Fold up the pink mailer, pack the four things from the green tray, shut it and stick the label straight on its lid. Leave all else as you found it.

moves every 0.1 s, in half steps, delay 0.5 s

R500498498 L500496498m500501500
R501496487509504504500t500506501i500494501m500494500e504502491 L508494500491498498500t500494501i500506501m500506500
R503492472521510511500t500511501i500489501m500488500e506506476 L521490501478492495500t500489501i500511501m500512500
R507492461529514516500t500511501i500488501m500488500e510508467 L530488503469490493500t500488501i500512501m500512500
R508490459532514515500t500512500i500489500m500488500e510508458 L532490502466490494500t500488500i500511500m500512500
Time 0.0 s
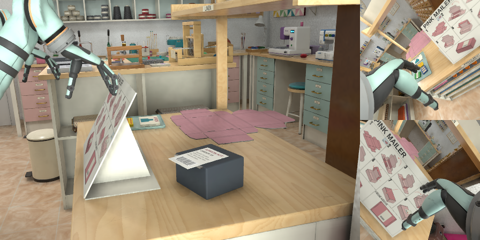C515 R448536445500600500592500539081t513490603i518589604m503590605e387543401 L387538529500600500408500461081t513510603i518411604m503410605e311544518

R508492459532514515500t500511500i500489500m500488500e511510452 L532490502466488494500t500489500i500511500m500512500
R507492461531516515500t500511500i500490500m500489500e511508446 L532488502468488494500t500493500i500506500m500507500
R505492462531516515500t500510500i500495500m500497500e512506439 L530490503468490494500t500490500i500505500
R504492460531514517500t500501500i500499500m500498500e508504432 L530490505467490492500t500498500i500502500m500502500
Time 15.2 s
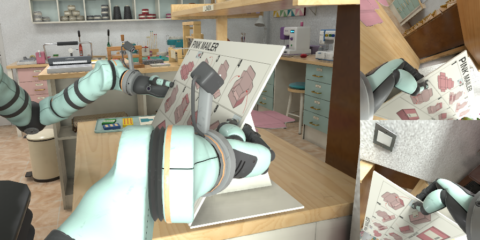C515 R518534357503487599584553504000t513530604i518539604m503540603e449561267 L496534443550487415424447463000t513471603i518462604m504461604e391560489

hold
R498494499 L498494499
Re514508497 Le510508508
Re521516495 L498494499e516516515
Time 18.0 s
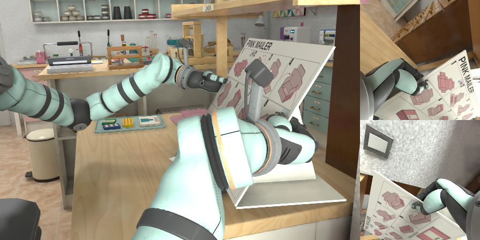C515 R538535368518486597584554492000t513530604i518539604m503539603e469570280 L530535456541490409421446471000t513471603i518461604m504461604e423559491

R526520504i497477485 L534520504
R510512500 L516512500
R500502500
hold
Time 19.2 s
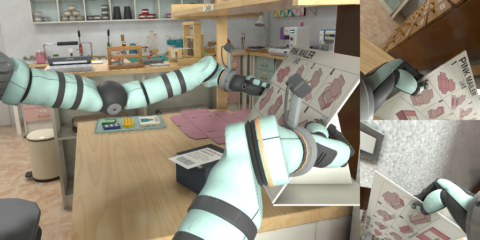C515 R555541376529487595582554483000t513529604i517539604m503539603e476572295 L556541465535492407420445475000t513471603i518461604m504461604e451545476

R498536499 L495536497
R498526499 L496526499
R496518499 L496518499t504471485i496522486
R496514499 L495512497
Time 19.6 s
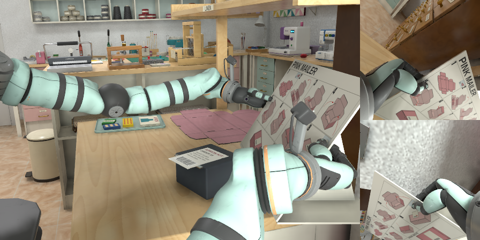C515 R556550376529486595583554483000t513529604i517539604m503539603e473575295 L557550464535492407420445475000t513471603i518461604m504461604e452546473

R498512499 L495510497
R498506500 L496504499
L496498499
hold
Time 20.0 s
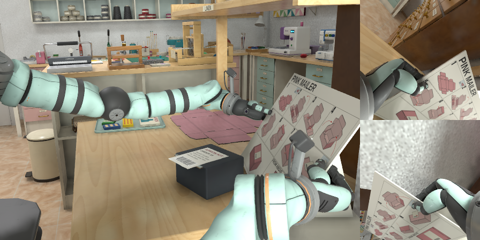C515 R556558376529486595583554483000t513529604i517539604m503539603e470578295 L557558464535492407420445475000t513471603i518461604m504461604e453548471

hold
Rt502516494i498488493m501496497 Lt502484494i498511494m500505497
Rt499500500i500499500m500499500 Lt500499500i500501500m500501500
Rt500499500i500501500m500501500 Lt500501500i500499500m500499500
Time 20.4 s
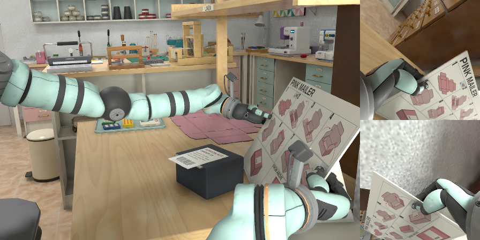C515 R556561376529486595583554483000t513529604i517538604m503540603e469579295 L557561464535492407420445475000t513471603i518462604m504461604e454548470

Rt500499500i499501500m500502500 Lt500501500i500499501m500498500
Rt500499500i500502500m500502500 Lt500501499i500499500m500498499
Rt500499499i500506501m500503500 Lt500501500i500497501m500497500
Rt500493500i501516500m499512501 Lt499507500i500487500m500488501
R498496499t500487500i500525499m500515501 Lt499515500i500481500m500482501
Ri500519500m501514501 Lt499513501i500483500m500484501
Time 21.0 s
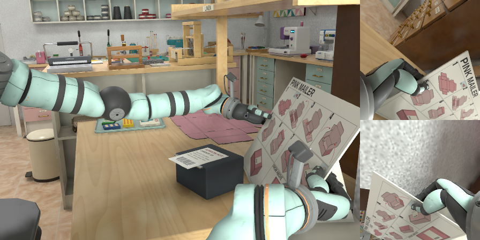C515 R556561376529487595582554483001t513527604i518539605m502541604e469579295 L557561464535492407420445474001t514474604i518460605m504460604e454548470

Rt500495500i500511500m501510501 Lt500506501i500488500m500490501
Rt500501500 Lt500499500
Lt500496500m500498500
Rm500502500
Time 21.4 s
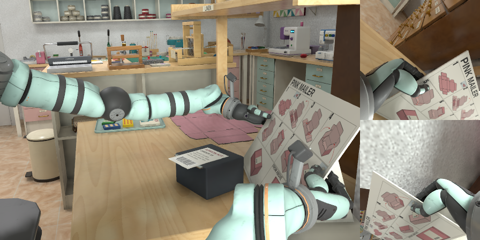C515 R556561376529487595582554483012t513523604i518547606m502548604e469579295 L557561465535492407421445474012t513477604i518454605m504452604e454548470

hold
hold
hold
hold
hold
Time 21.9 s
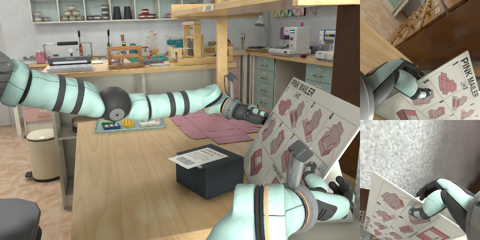C515 R556561376529487595582554483033t513516604i518562605m503561605e469579295 L557561465536492407421445474033t513484604i518438605m504439605e454548470

R498496490 L494494508502496501500
R497496472 L493492522507490502500
R496496460 L493494531509486504500
R498494457 L492494535509484504500
R495494462497498497500 L489492532511486503500
R488492470492496492500 L483490525515490502500
R481486480484492487500 L473488517519498501500
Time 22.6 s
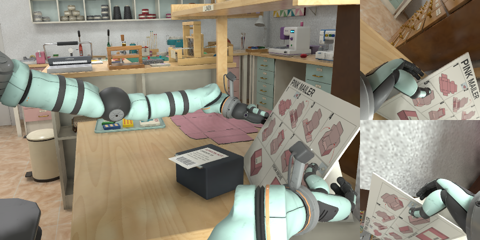C515 R556561374529487595582554483033t513517604i518562605m503562605e469579295 L557561466538494408422445471032t513483604i518438605m504438605e453548471

R475484492479488483500e508466459 L463484509525504500500
R470480497476486479500e509462461 L459484502529508499500
R469480499474484480500 L459484500527510501500
R471480499474484480500 L457484500527510501500
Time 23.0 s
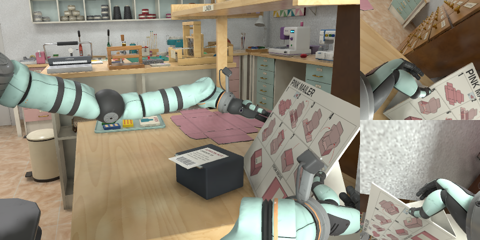C515 R555560366528488595584552482033t513517604i518562605m503562605e467577287 L556560474547503412427446459032t513483604i518438605m504438605e448551476

R469480499474486480500 L459484500529510499500
R469480499474486480500 L459484500527510500500
R471480501474484480500 L458486498527508500500
R474482502474484478500 L461488491527510500500
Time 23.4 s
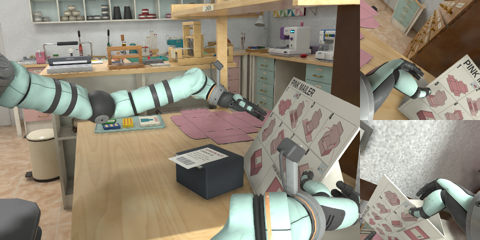C515 R549557364518501598591537483033t513517604i518562605m503562605e467571278 L549558476545521413426454451032t513483604i518438605m504438605e441552483

R478484503476484477500 L465490482527510501500
R483488504474484480500 L467492473527510501500
R486490503474486480500 L467496467527510500500
R487492505474486480500 L469498465529510499500
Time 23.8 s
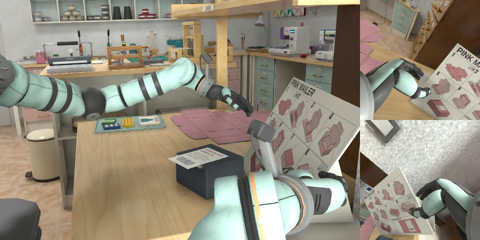C515 R543555364509518598597519488033t513517604i518562605m503562605e468563271 L540556476539539417423465447032t513483604i518438605m504438605e433551489

R487492507474484480500 L469496465529510501500
R487492505474484480500 L469496465527508501500
R485492506474486480500 L469496465527508500500
R485490508474486480500 L468498463527510500500
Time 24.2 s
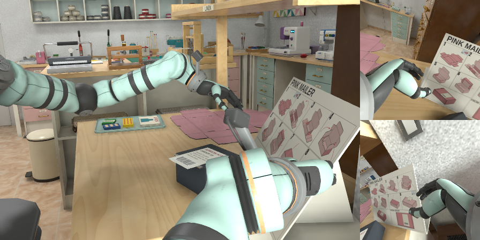C515 R538553364502536593600500497033t513517604i518562605m503562605e470554266 L532556471534556425419476446032t513483604i518438605m504438605e427549494

R485490508474484480500 L468498463527510501500
R487492505474484478500 L469498465527510501500
R485492508476486477500 L469496465527510501500
R485492508476486479500 L468496463527508501500
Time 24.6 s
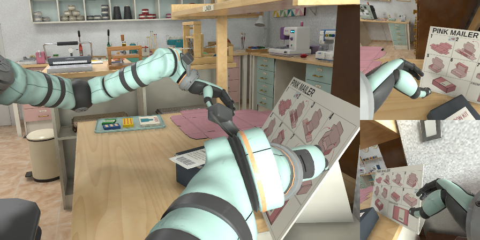C515 R536552365500554584598485510033t513517604i518562605m503562605e473546265 L525556464529572437416488447032t513483604i518438605m504438605e424547497

R485492508474486480500 L468498463527508501500
R485494508474486480500 L468498463527510500500
R485494508474484480500 L468500463527510500500
R485492508474484480500 L468500463527510501500
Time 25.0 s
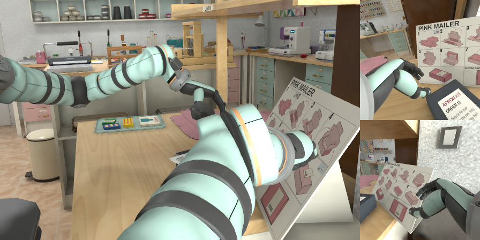C515 R533552367501570572593472526033t513517604i518562605m503562605e475540265 L518557456525584452413499452032t513483604i518438605m504438605e423544498

R483492508474486480500 L468500463527508501500
R483492508474486480500 L468498463527508501500
R483494508474486478500 L468498463527510501500
R485494508474486478500 L468500463529510501500
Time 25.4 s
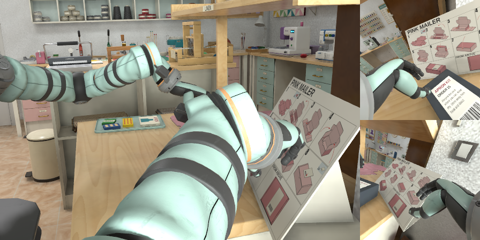C515 R531551368506582557583464542033t513517604i518562605m503562605e478535266 L511558449523592469410508458032t513483604i518438605m504438605e424542498

R483494508474486480500 L468500463529508501500
R487494505482488484500 L475498473521506501500
L488498486
hold
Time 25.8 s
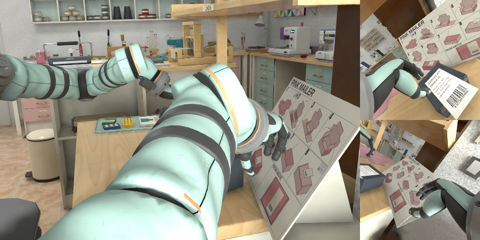C515 R528550369515590541572461558033t513517604i518562605m503562605e480531268 L505558441521597489407516467032t513483604i518438605m504438605e429539496

L498496500500500500500
hold
B500502500
B500507500
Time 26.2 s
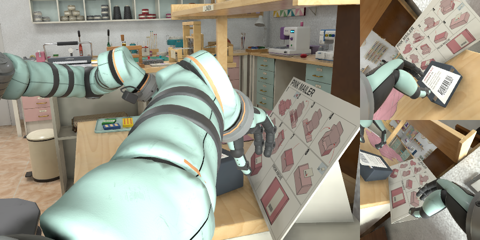C515 R526550370525593529560462570033t513517604i518562605m503562605e483529270 L499559435520598505405521475032t513483604i518438605m504438605e436537493

B501515500
B501523500
B502530499
B502538499
B502545500
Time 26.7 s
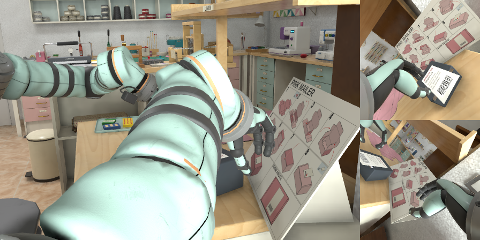C515 R526550370524593529560462570033t513517604i518562605m503562605e483529270 L499559435520598505405521475032t513483604i518438605m504438605e436537493

B502550500
B503555500
B503560500
R499496502498500500500 B503564499
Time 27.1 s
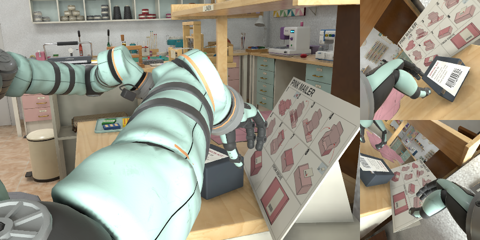C515 R524550380524593529560462570033t513517604i518562605m503562605e481529280 L497559444520598505405521475032t513483604i518438605m504438605e434537502

B503566499
B503568500
B503569500
B504569499
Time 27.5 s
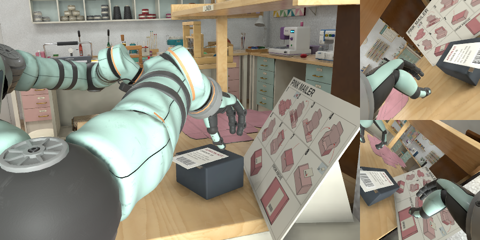C515 R519550401524593529560462570033t513517604i518562605m503562605e476529301 L493559465520598505405521475032t513483604i518438605m504438605e430537524

B504568499
B503566499
R498498499 B503564500
B503560500
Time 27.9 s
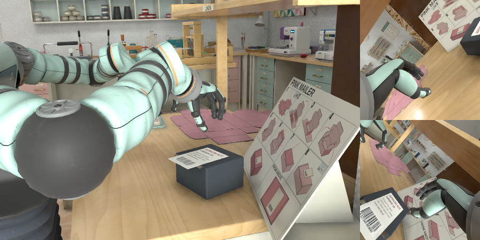C515 R513550430524593528561463570033t513517604i518562605m503562605e470528330 L487559494520598505405521476032t513483604i518438605m504438605e424537552

B502555499
B502550499
B502544500
B502537500
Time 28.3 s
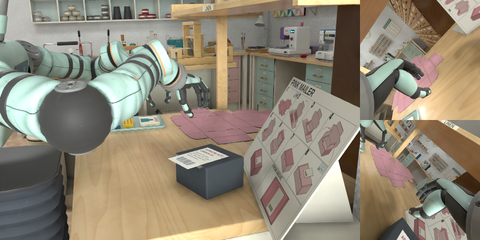C515 R507550460524593528561463570033t513517604i518562605m503562605e463528359 L481559524520598505405521476032t513483604i518438605m504438605e418537582

B502530500
B501523500
B501515500
B501507500
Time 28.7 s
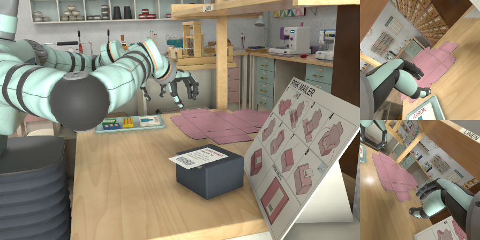C515 R502550484524593528561463570033t513517604i518562605m503562605e458528384 L476559548520598505405521476032t513483604i518438605m504438605e413537606

hold
hold
hold
hold
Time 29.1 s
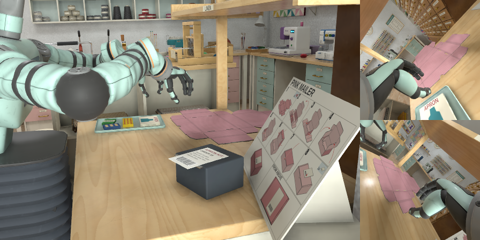C515 R499550498524593528561463570033t513517604i518562605m503562605e455528397 L473559562520598505405521476032t513483604i518438605m504438605e410537620

hold
hold
hold
L501502496499494504500t500501500i500499500m500498500
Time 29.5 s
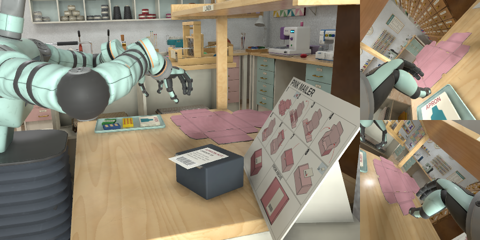C515 R499550499524593528561463570033t513517604i518562605m503562605e455528399 L473559563520598505405521476032t513483604i518438605m504438605e410537622

L504506493498488507500t500507500i500493500m500493500
L508506492496486509500t500512500i500488500m500488500
L508506492496484509500t500516500i500484500m500484500
L506506490496484509500t500517500i500482500m500482500
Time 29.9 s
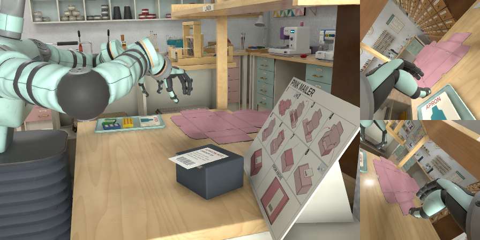C515 R499550499524593528561463570033t513517604i518562605m503562605e455528399 L473559564520598505405521476032t513483604i518438605m504438605e410537622

L504504493496486507500t500517499m500483500
L504504493498486507500i500491499
L506506492496486509500
L506508492496486509500
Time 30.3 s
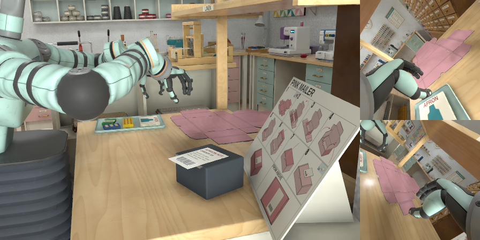C515 R499550499524593528561463570033t513517604i518562605m503562605e455528399 L474560563515599504406516469044t512489604i518432605m504432605e414537619

L506508492496486509500
L505516495498488507500i500498499
L503528497497492505500
L500542498499496502500
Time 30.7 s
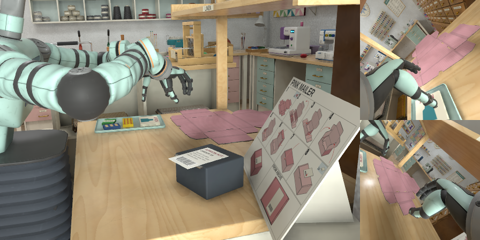C515 R499550499524593528561463570033t513517604i518562605m503562605e455528399 L476562561508600503410509457081t512509604i518413605m504412606e419535616

L498550500
L496556501e488552493
L496556499
L498548499i500496499
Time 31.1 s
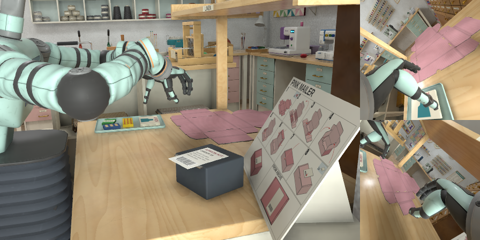C515 R499550499524593528561463570033t513517604i518562605m503562605e455528399 L478566559501600501415502448081t512510603i518413605m504410605e422533612

L498542500
L498536500
L498528500
L496514501
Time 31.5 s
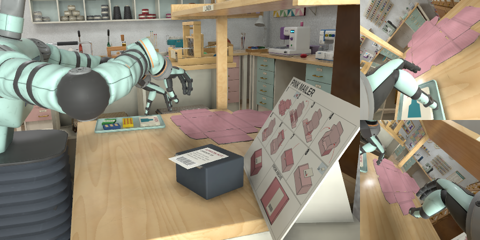C515 R499550499524593528561463570033t513517604i518562605m503562605e455528399 L478577559500600500416500446081t512510603i518415605m504410605e421542611

hold
hold
L498500500m499501500
L496500501
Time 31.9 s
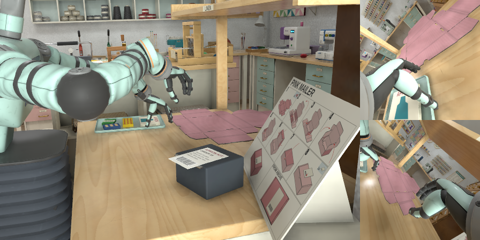C515 R499550499524593528561463570033t513517604i518562605m503562605e455528399 L478587559500600500416500446081t512510603i518412605m504410605e419549610

L489500507
L481498513
L471498517499498502500m499502501
L466498521499496502500
L464498521500496500500m500503501
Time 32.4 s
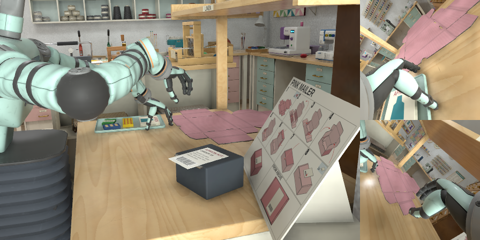C515 R499550499524593528561463570033t513517604i518562605m503562605e455528399 L478589559501600501415501447081t512510603i518412604m504410605e418550610

L464500519500496500500m500504501
L464498521499496502500
L464498521499496502500
L464500521500496502500
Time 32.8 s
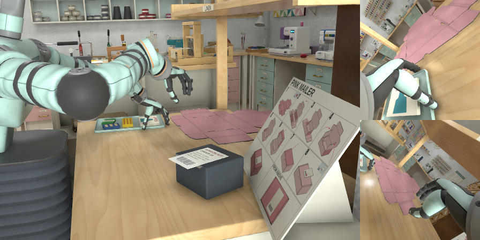C515 R499550499524593528561463570033t513517604i518562605m503562605e455528399 L474589562500600500416500446081t513511603i518412604m504409605e415550613

L464500521500496502500m498504500
L462498522499496502500
L466498519499496502500m498504501
L478498512
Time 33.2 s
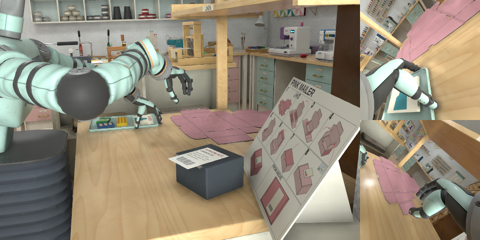C515 R499550499524593528561463570033t513517604i518562605m503562605e455528399 L466589566501600500417501444081t513511603i518412604m504409605e410549618

L491500504500498502500
hold
L498500500
R501498504t500497500i500503500m501503500 L498496500
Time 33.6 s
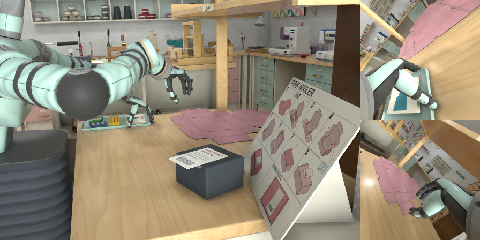C515 R499550499524593528561463570033t513517604i518562605m503562605e455528399 L459589570501600500419501442081t513511603i518412604m503411605e404547622

R522504513501502498500t500491500i500508500m501509500 L500482500
R543510524505506495500t500486500i500513500m500514500 L504464499
R553512530506508492500t500483500i500517500m500517500 L517458504501504496500m500501500
R555514532506508492500t500483500i500518500m500517500 L532460515503508489500m501498499
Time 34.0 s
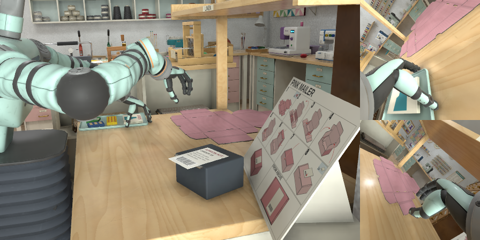C515 R499550499524593528561463570033t513517604i518562605m503562605e455528399 L457589571501600501419501441081t513511603i518412604m503411605e403547624

R557514531506508490500t500485499i500513499m500514500 L552462528505514480500
R560514533506508490500i500507499 L570464540508520475500
R560516535506508492500 L577466545510522473500m500499500
R560516535508508490500i500501500 L579468546511522470500m500499500
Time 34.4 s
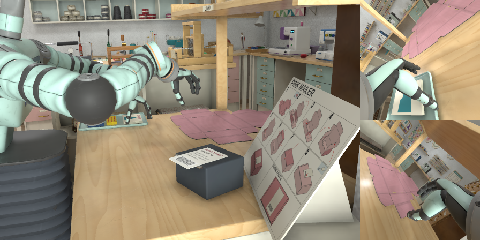C515 R506552503527592530562460567053t513507605i518572605m503573605e457531403 L458585571501600500419501441081t513511603i518412604m502413606e404544624

R560516533508510490500 L581470546511522468500
R560516533506510490500 L584474547509522471500
R557514531506508490500 L586480549508520475500e502492501
R555512530506508492500 L589488550507516478500e513496495
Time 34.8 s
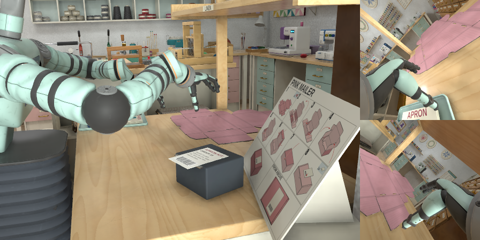C515 R519556510534589532563454562081t513490603i518589604m503589606e462539412 L472577579515599505414515452081t513511603i518411604m503411605e402542626

R555514530506508492500 L591492550505514478500e522504488
R555514530506508492500 L591492550505514480500
R553512530506508492500 L589492550505514480500
R552512528506508490500 L591492550505514480500
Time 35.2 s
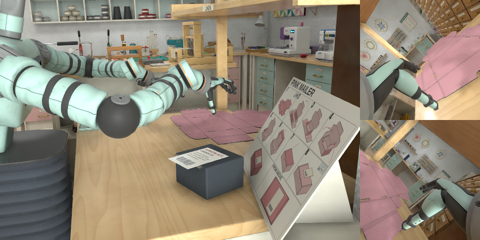C515 R533560518541585534564447556081t513489603i518588605m503589606e465545424 L492571589536593508412536468081t513511603i518411604m503410605e398541628

R554512528506508490500 L591494550507514480500
R554514528506508492500 L590494548507514480500
R552512528506508492500 L588496546506514482500
R547510525506506492500 L581496544504512483500
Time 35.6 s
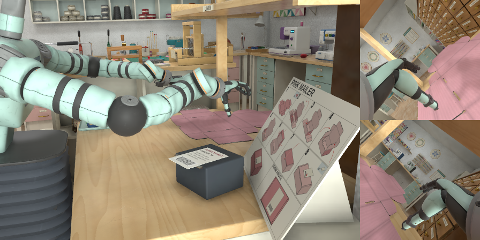C515 R546563525547581535564442550081t513489603i518588605m503589606e467548437 L513570601549587507416549479081t513511603i518411604m503410605e403540626

R528506514503504495500 L550490529505508486500
R507498502501504496500 L515488509
hold
hold
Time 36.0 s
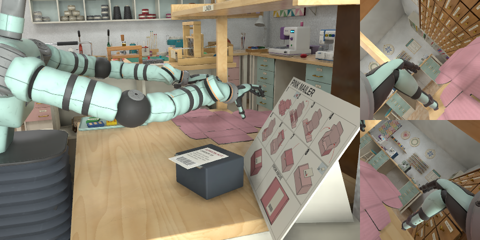C515 R559567532553577536563436543081t513489603i518588605m503589606e468548452 L534569612561579505421561491081t513511603i518411604m503410605e414540619

R493496496500500500500
hold
hold
L495498495
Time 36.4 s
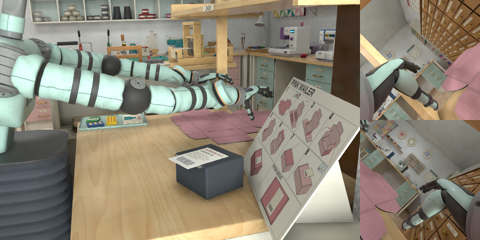C515 R565569536556574536562433540081t513489603i518588605m503589606e467543466 L544568618567574503426567497081t513511603i518411604m503410605e425537609

hold
hold
R493496498
hold
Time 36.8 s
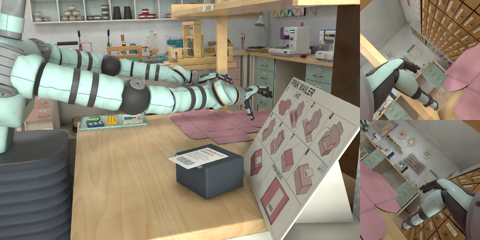C515 R565569535556574536562433540081t513489603i518588605m503589606e467543466 L544568618567574504426567496081t513511603i518411604m503410605e425537608

hold
hold
R493502498 L495502495
R493520498500500502500e501528504 L495520497e508522498
R493532498e505564495 L497532497e506540509
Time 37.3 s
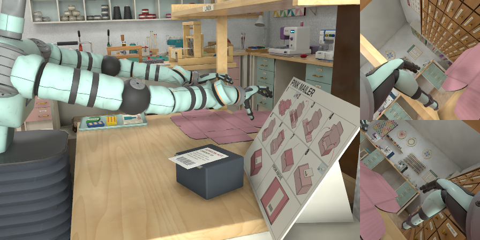C515 R565568535556574536562433540081t513489603i518588605m503589606e467543467 L543569617567574504426567496081t513511603i518411604m503410605e425538608

R496528499e506572492 L499528496e502542518
R497502497500500498500e500548500 L498502499e499530513
R495488495 L493488498
hold
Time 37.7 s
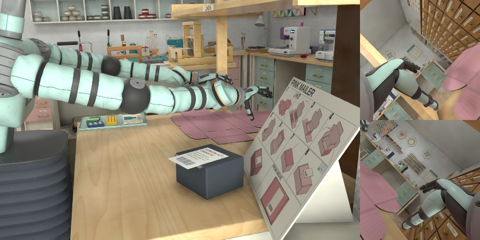C515 R565569536556574536562433540081t513489603i518588605m503589606e467543467 L543570617567574504426567497081t513511603i518411604m503410605e425538608

L492494494
R493500498
hold
hold
